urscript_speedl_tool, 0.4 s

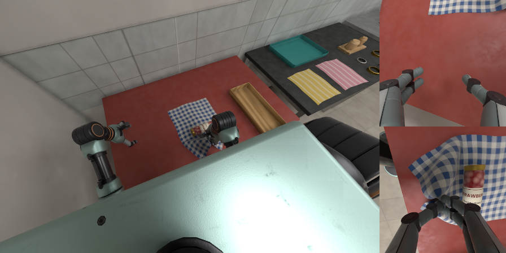R 117 651 260, -5 99 11, -39 -12 91, 0, tips 0 -7 145, 12 5 147, -12 3 146. L -310 616 268, 16 91 39, 51 26 -82, 74, tips 0 46 146, 12 -45 147, -12 -45 147. Base. Camera 743, 0 89 45, 100 0 0

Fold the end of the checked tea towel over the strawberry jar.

speedl(in_tool([-0.001, 0.173, -0.030, -0.10, 0.00, 0.00]), a=5) # right
rq_move(254) # right
set_thumb([0.000, 0.000, 0.000]) # right
set_index([0.000, 0.000, 0.000]) # right
set_middle([0.000, 0.000, 0.000]) # right
speedl(in_tool([0.000, 0.000, 0.000, 0.00, 0.00, 0.00]), a=5) # left
rq_move(104) # left
set_thumb([0.000, 0.000, 0.000]) # left
set_index([0.000, 0.000, 0.000]) # left
set_middle([0.000, 0.000, 0.000]) # left
set_base([0.000, 0.000, 0.000])
